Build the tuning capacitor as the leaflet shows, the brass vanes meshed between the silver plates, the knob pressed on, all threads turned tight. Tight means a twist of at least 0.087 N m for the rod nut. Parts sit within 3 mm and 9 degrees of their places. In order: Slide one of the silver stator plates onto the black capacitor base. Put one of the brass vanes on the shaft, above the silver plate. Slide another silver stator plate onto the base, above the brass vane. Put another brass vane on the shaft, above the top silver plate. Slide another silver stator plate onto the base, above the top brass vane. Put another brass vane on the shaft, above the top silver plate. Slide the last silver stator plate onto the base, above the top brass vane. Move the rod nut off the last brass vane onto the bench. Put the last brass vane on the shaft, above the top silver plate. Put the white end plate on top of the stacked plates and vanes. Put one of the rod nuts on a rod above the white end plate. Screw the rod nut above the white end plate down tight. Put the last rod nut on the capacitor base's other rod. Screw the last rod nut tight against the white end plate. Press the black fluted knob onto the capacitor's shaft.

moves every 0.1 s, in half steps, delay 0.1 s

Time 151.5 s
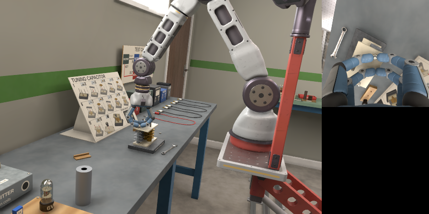C512 R484584534500600500403500477006t518489630i518511631m482507630r482493630e536443519

R487500491502396501500t500494500i500506500m500507500r500493500
R488500489503394499500t500496500m500507501r500493501
R490500486501394498500t500499500i500501500
R494500484500394500500t500504500i500498500m500498501r500502501
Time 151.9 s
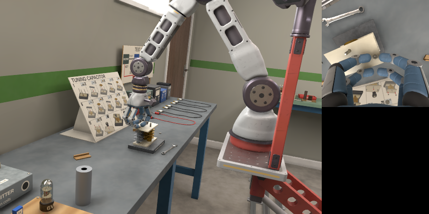C512 R481584532500600500444500417017t518484630i518516631m482512630r482487630e534444517

R497500483500394500500t500507500i500495500m500496500r500504500
R500500483500398500500i500495500m500495500r500505500
R503500485500408500500t500505500i500495500m500495500r500505500
R505500489500424500500t500499500i500495500m500495500r500505500
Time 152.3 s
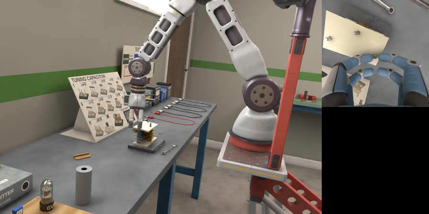C512 R480584529500600500517500401009t518488631i518513631m482511630r482489630e534444516

R503500495500458500500i500495500m500495500r500505500
R501502498500492500500t500501499i500498499m500499499r500501499
R499502502500508500500t500504498i500495497m500496497r500504497
R498502503500514500500
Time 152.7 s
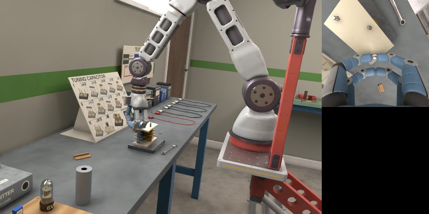C512 R481584527500600500548500413006t518488631i518510631m482507631r482493631e534444515

R498500506500536500500t500504498i500495497m500495497
R496500509500560500500m500496498r500504498
R497502512500584500500
R499502516500598500500i500493497m500496498r500505498
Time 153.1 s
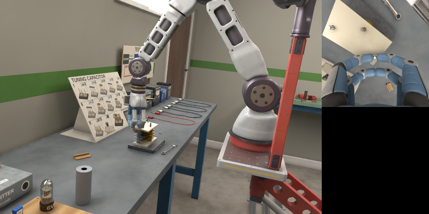C512 R481584528501600500525500403005t518489630i518510631m482506630r482494629e534444516

R503502517499604502500t500504498i500493496m500495497r500505497
R506502516499604502500
R507502514500604500500t500505497i500491495m500493496r500507496
R511502512500604500500
